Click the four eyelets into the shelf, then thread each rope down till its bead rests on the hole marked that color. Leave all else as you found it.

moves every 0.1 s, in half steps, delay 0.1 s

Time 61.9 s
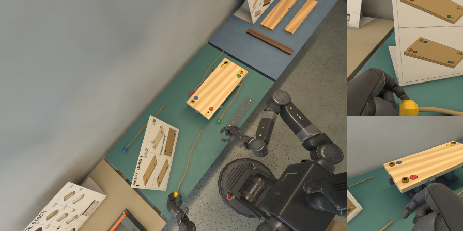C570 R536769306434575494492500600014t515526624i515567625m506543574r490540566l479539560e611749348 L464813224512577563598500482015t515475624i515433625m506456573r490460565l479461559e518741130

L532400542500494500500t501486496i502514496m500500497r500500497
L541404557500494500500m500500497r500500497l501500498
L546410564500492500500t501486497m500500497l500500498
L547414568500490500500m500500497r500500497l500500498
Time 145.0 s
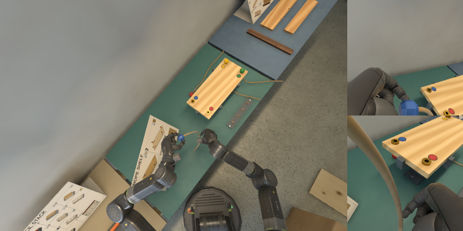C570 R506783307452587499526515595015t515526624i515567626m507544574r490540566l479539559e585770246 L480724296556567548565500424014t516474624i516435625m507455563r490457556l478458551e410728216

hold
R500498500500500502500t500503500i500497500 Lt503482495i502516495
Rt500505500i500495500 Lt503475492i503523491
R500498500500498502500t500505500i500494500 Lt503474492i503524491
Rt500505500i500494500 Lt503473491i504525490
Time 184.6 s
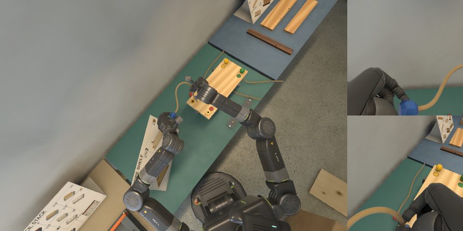C570 R496731366445583510544519588000t515537625i516553626m506545562r490543556l478542551e575720303 L470724325532577556587500450013t515473624i515435625m507455562r490457556l478458551e431720230

R492510510502500520500 L488508511
R497506507503500514500 L493504506
hold
hold
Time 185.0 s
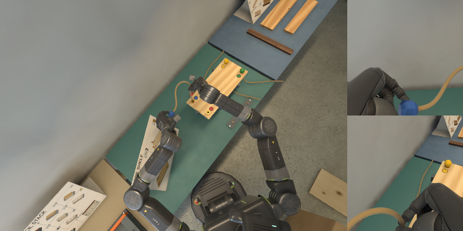C570 R494733368437577511542522588000t515537625i516553626m506545562r490543556l478542551e577723304 L468726327532577556587500450013t515473624i515435625m507455562r490457556l478458551e431721230

R501496496
hold
hold
R504504501 L504504501
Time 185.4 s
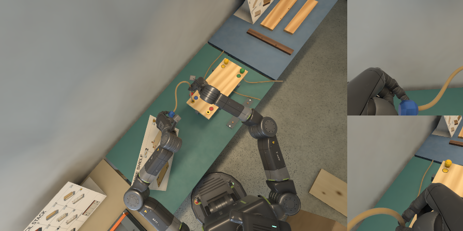C570 R494733368437577511542522588000t515537625i516553626m506545562r490543556l478542551e577724304 L468726327532577556587500450013t515473624i515435625m507455562r490457556l478458551e431721230

R507508503 L509508502
R506510501 L509510502
R504510499 L504510501
R502514498 L500514498
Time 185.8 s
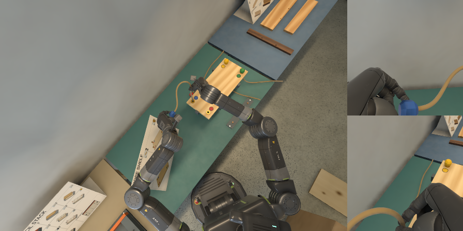C570 R495735368437577511542522588000t515537625i516553626m506545562r490543556l478542551e578725305 L469727328532577556587500450013t515473624i515435625m507455562r490457556l478458551e431722230

R502518498 L499518496
R501528496 L499530496
R502536498 L502536498
R502528498 L502526498e495512497
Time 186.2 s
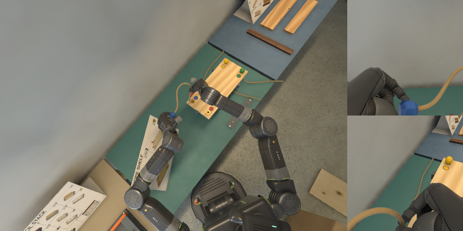C570 R495740368437577511542522588000t515537625i516553626m506545562r490543556l478542551e579727305 L469733328532577556587500450013t515473624i515435625m507455562r490457556l478458551e430725230

L502508500e497500497
hold
hold
R502498498
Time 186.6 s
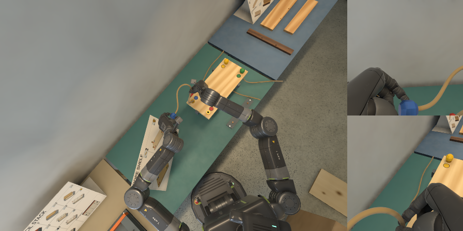C570 R495742368437576511542522588000t515537625i516553626m506545562r490543556l478542551e580730306 L469735328532576556587500450013t515473624i515435625m507455562r490457556l478458551e430726230

hold
hold
R500480498 L502482498
R502464498 L502466498
R501454496500500500500 L501456496
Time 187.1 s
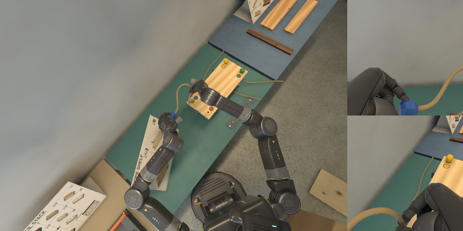C570 R495740368437576511542522588000t515537625i516553626m506545562r490543556l478542551e580729306 L469733328532577556587500450013t515473624i515435625m507455562r490457556l478458551e430725230

R503460497 L501458496
R502474498 L502472498
hold
R500496498
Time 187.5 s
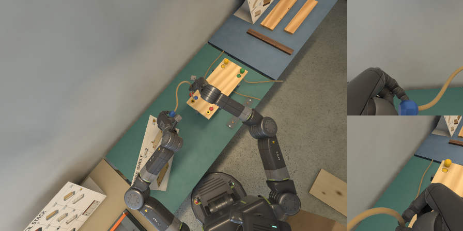C570 R495734368437577511542523588000t515537625i516553626m506545562r490543556l478542551e578725305 L469727328532577556587500450013t515473624i515435625m507455562r490457556l478458551e431722230

hold
hold
hold
hold
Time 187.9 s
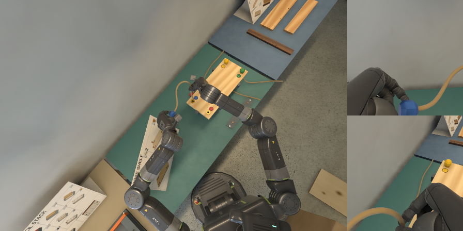C570 R495734368437577511542523588000t515537625i516553626m506545562r490543556l478542551e578725305 L469727328532577556587500450013t515473624i515435625m507455562r490457556l478458551e431722230

R503498495 L501496496
hold
hold
R502496498
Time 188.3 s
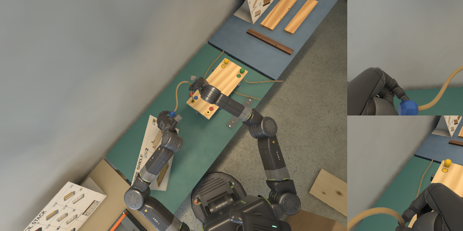C570 R495734368437577511542522588000t515537625i516553626m506545562r490543556l478542551e578725305 L469727328532577556587500450013t515473624i515435625m507455562r490457556l478458551e431722230

hold
hold
hold
hold
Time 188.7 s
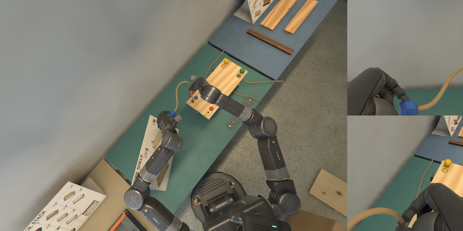C570 R495734368437577511542523588000t515537625i516553626m506545562r490543556l478542551e578725305 L469727328532577556587500450013t515473624i515435625m507455562r490457556l478458551e431722230

R502498498
hold
hold
hold
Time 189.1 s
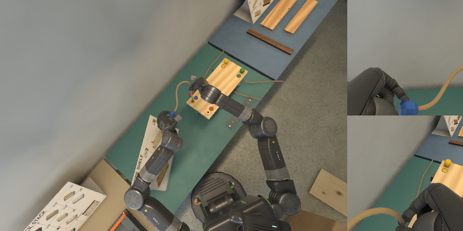C570 R495734368437577511542522588000t515537625i516553626m506545562r490543556l478542551e578725305 L469727328532577556587500450013t515473624i515435625m507455562r490457556l478458551e431722230

hold
hold
hold
hold
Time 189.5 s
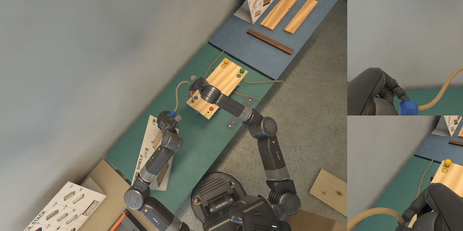C570 R495734368437577511542522588000t515537625i516553626m506545562r490543556l478542551e578725305 L469727328532577556587500450013t515473624i515435625m507455562r490457556l478458551e431722230

hold
hold
R499498496 L499498496
R499500496 L499500496
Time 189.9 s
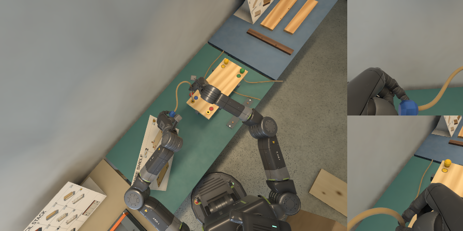C570 R495734368437577511542523588000t515537625i516553626m506545562r490543556l478542551e578725305 L469727328532577556587500450013t515473624i515435625m507455562r490457556l478458551e431722230

R497502495 L497502495
R497504497 L497504497
R497502497 L497504497
R499502496 L499502496
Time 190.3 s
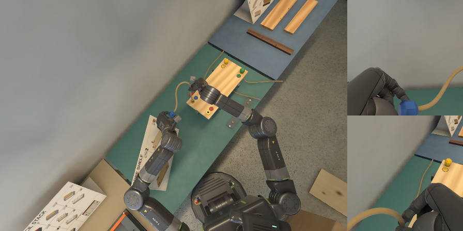C570 R495735368437577511542522588000t515537625i516553626m506545562r490543556l478542551e578725305 L468728327532577556587500450013t515473624i515435625m507455562r490457556l478458551e431722230

hold
hold
hold
hold
L502500498
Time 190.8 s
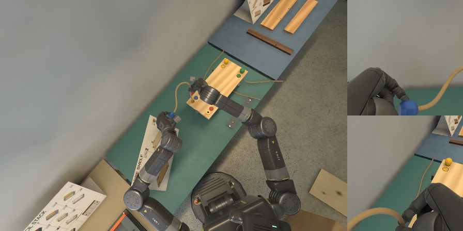C570 R494735368437577511542522588000t515537625i516553626m506545562r490543556l478542551e578726305 L468728327532577556587500450013t515473624i515435625m507455562r490457556l478458551e430723230

R502500500 L502500500
R502504500 L502504500
R502508500 L502506500
R502512498 L502512498
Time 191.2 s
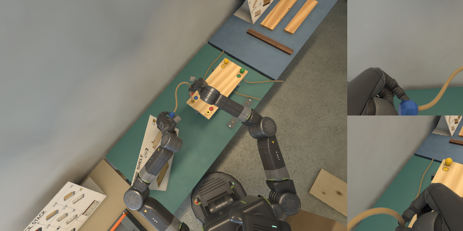C570 R494736368437577511542522588000t515537625i516553626m506545562r490543556l478542551e578726305 L468728327532577556587500450013t515473624i515435625m507455562r490457556l478458551e430723230

R502514498 L502514498
R501510496 L502510498
hold
R502498498
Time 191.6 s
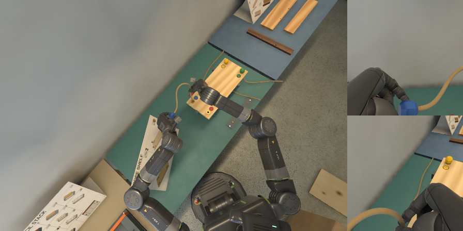C570 R495739368437577511542523588000t515537625i516553626m506545562r490543556l478542551e579728305 L468731328532577556587500450013t515473624i515435625m507455562r490457556l478458551e430725230

hold
hold
R500508498 L502506498
R502524498 L502514498
R505546497 L503526497
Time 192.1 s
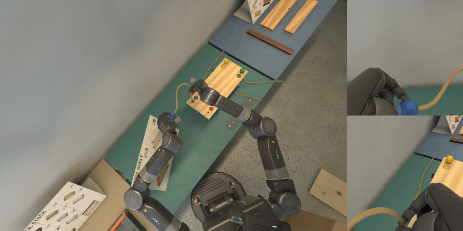C570 R494740368437577511542522588000t515537625i516553626m506545562r490543556l478542551e579728305 L468732327532577556587500450013t515473624i515435625m507455562r490457556l478458551e430725230

R509564496 L505534497e495510497
R512584497 L508546498
R509598496e524550505 L508552498
R509606496 L509558496
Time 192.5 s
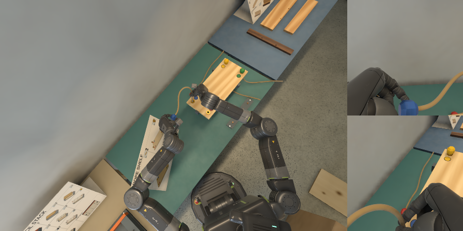C570 R496755368437577511542522588000t515537625i516553626m506545562r490543556l478542551e583736306 L469741327532577556587500450013t515473624i515435625m507455562r490457556l478458551e429727229

R507602496 L509556496
R505582497 L507546496
R502554498 L503530497
R502524498 L502512498
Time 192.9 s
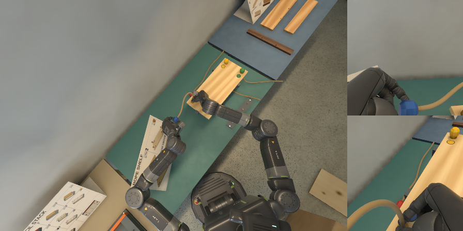C570 R497774368437577511542522588000t515537625i516553626m506545562r490543556l478542551e587747306 L471751327532577556587500450013t515473624i515435625m507455562r490457556l478458551e428734229

hold
R502498498
R502498498
hold
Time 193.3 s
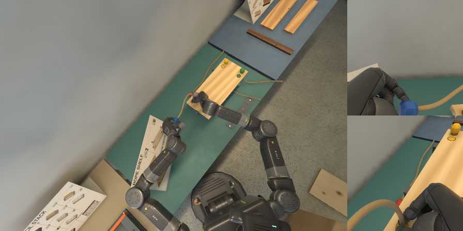C570 R497776368437577511542522588000t515537625i516553626m506545562r490543556l478542551e587749306 L471752327532577556587500450013t515473624i515435625m507455562r490457556l478458551e428735229

Rt503525490i504476489m500500501r500500501
R502496498t502510496i502492496m500499505r500499504l500500502
Rt501493499i499510499m500498510r500498509l501497505
Rt500487499i498516499m500499508r500499506l501497507
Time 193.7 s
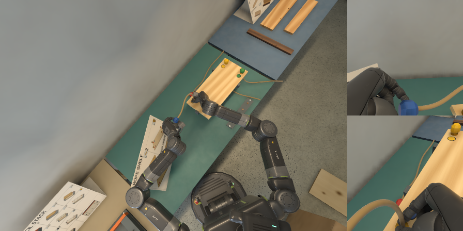C570 R497776368437577511542523588000t515537625i517553626m506544565r490542558l478542552e587749306 L471753327532577556587500450013t515473624i515435625m507455562r490457556l478458551e428735229

R514496489502502502500t500485500i497518499m500500506r500499503
R536494476510508506500t499490500i498512500r500500502l500500504
R553494454515512511500t500497500i499504500m500500502l500500502e577518496
R561496432522516516500i500499501r500500502e586524492
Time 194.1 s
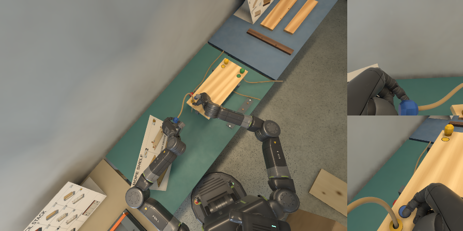C570 R501775365435574516545520587019t515524624i515571625m506544573r490541564l479539559e592750306 L471753327532577556587500450013t515473624i515435625m507455562r490457556l478458551e428735229

R560500416524520517500r500500502e581528487
R554504409527522519500
R548500410527520519500
R548504408527520519500
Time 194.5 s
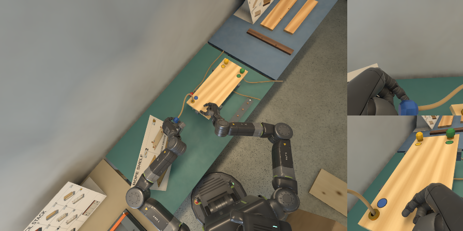C570 R514775347430560540556510582018t515524624i515570626m506544574r490541566l479539559e610757303 L471752327532577556587500450013t515473624i515435625m507455562r490457556l478458551e428735229

R547506412527520519500
R544512419527522521500e515568472
R533528436527522521500e502590463
R520552459527522519500e490604453
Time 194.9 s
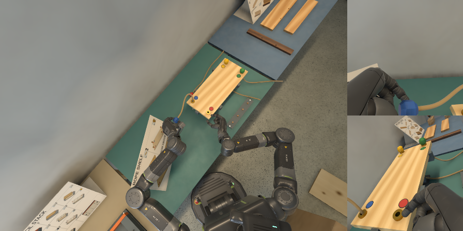C570 R523777332431541559566504575017t515524624i515570626m506544574r490541566l479539559e614770297 L471752327532577556587500450013t515473624i515435625m507455562r490457556l478458551e428735229

R506570480527522519500e484606444
R500582490527522521500e480606435
R490580502527520519500e472594435
R478576519524518515500e457586436
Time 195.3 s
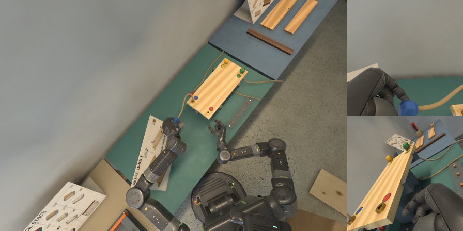C570 R524790331436522573575501566017t515524624i515570626m506544574r490541566l479539559e612786289 L471752327532577556587500450013t515473624i515435625m507455562r490457556l478458551e428735229

R461556545517514511500e443570443
R445534569e429552456
R437516585502502502500e420534468
R435508588e411522476
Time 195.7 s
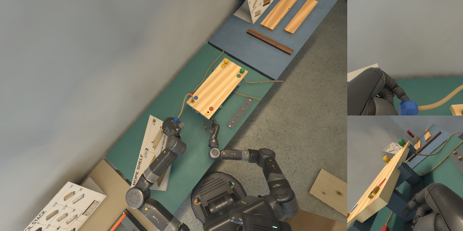C570 R515800342441510580580500560017t515524624i515570626m506544574r490541566l479539559e601800277 L471752327532577556587500450013t515473624i515435625m507455562r490457556l478458551e428735229

R442508580e412512480
R452506563e427498495
R465502546
R478498529
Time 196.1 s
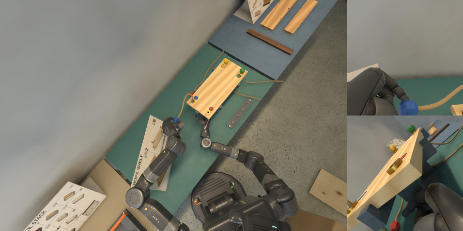C570 R504802356441510580580500560017t515524624i515570626m506544574r490541566l479539559e584803273 L471753327532577556587500450013t515473624i515435625m507455562r490457556l478458551e428735229

R487496517
R497496507
hold
R502496500
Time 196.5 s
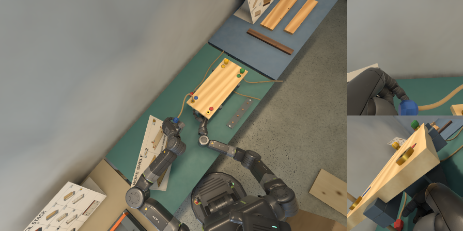C570 R502802360440510580580500560017t515524624i515570626m506544574r490541566l479539559e580801275 L471752327532577556587500450013t515473624i515435625m507455562r490457556l478458551e428735229

hold
R498498502t500501501i500496500
R486500519t500503501i500493500 L502498498t502475492i504525491
R473502538t500504500e455484508
R472500539t500506500i501493500e449486499
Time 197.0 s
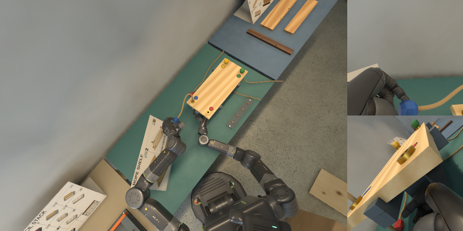C570 R501802361440511580580500560015t515525625i515567626m506544574r490541566l479539559e578801275 L471752327532577556587500450013t515473624i515435625m507455562r490457556l478458551e428735229

R479502527t500506500i501493500e458494493 Lt501476492i504524491
R490500510i501493500e476498493
Rt500505500i501493500
Rt500505500i501493500
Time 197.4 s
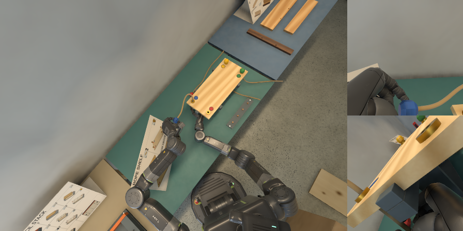C570 R496803368440511580580500560005t515531625i516558626m506544574r490541566l479539559e570799275 L470753327532577556587500450013t515473624i515435625m507455562r490457556l478458551e428735229

Rt500505500i501494499
Rt499505500i500496499
R502498500t499506500i500496499
Rt500504499i500497499
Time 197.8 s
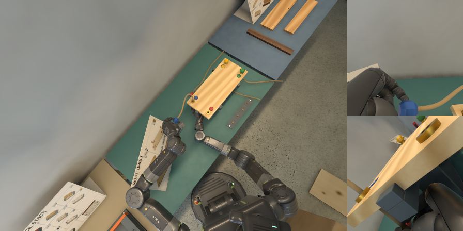C570 R496803367440511580580500560000t515535625i517551626m506544574r490541566l479539559e570799275 L471752327532577556587500450013t514473624i515435625m507455562r490457556l478458551e428735229

R505498495t501512496i502488496m500500499r500500499l500500499 L505498503
R518496478t502520492i504479491m500500497r500500497l501500497 L523496532
R532496458t503525489i505474487 L541496559
R550496438t502524490m500500497r500500497 L543496558498500502500
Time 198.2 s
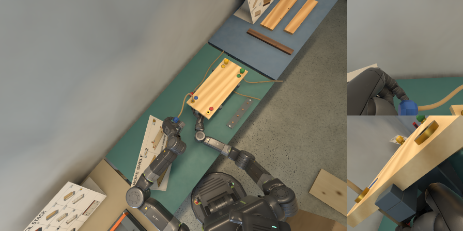C570 R497803366440511580580500560000t515538625i517549625m506544573r490541565l479539558e572800274 L471752329532576556587500450013t514473624i515435625m507455562r490457556l478458551e430735231

R562496425i504478489m500500497r500500497l501500497 L532498542497500503500t502477493i504523492e539488537
R570494417500496498500m500500497e588536461 L523502532495500503500e535486531
R574494425497494495500m500500497r500500497e597526467 L524506534495500505500
R581498448491486488500m500500497r500500497l500500498e608510481 L524516536495500505500
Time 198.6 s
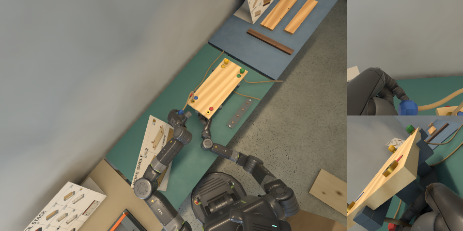C570 R508802352440512579580500561000t516539624i517548625m506544569r490540561l480539555e586808267 L478753340531578553587500450013t514473624i515435625m507455562r490457556l478458551e438733239

R586502471486480483500m500500497e619494493 L524526536495500503500
R582500493485476479500m500500497r500501497l500501498e619476509 L521528530495498503500
R576502502485474479500m500500497e612462519 L520524526497498503500
R573502507483474477500m500501498e609450524 L517524523497500503500
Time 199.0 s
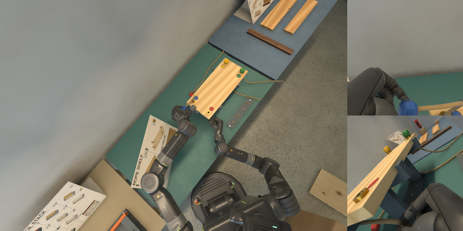C570 R526803345432527568570497572000t516539624i518549625m506544565r491541558l479540552e615805266 L483758348529582550587500450013t514473625i515435625m507455562r490457556l478458551e448734247

R571500507483474477500m500501498r499501499l500501499e605436522 L516524525497500503500
R571500507483474477500e603426523 L516526525497500503500
R569502508483474477500r499501499e594420521 L518526525497500503500
R557500506486480481500r500501499l500501499e573430517 L514524519497500503500
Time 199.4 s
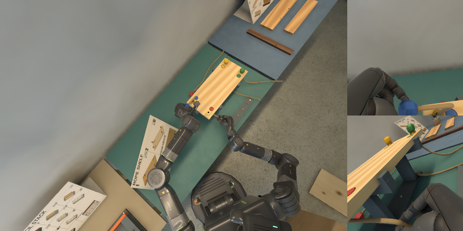C570 R539805346427544553557496582000t516539624i518549625m506545563r490542557l479541551e630796269 L486763352527583548587500450013t514473625i515435625m507455562r490457556l478458551e454735250

R540498504489486488500 L511514514
R518498498494492493500r500501499 L503506505
R508496498 L498500500500500500500
hold
